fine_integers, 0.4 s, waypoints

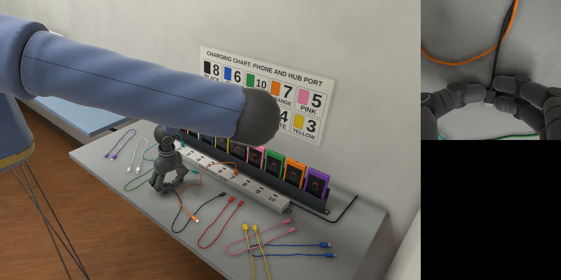R 555 -185 854, 7 9 -99, -99 11 -6, 10, tips 0 -18 158, 15 12 160, -15 16 160. Base. Camera 39 -950 1661, 58 61 -54, 73 -69 1
55525,-18479,85433,-20179,22511,306,987,0,-1840,15824,1517,1186,15980,-1517,1609,16010,0,0,0

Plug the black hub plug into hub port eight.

55539,-18419,85428,-20172,22508,269,720,0,-1899,15822,1517,432,15990,-1517,1671,16001,-2,3,5
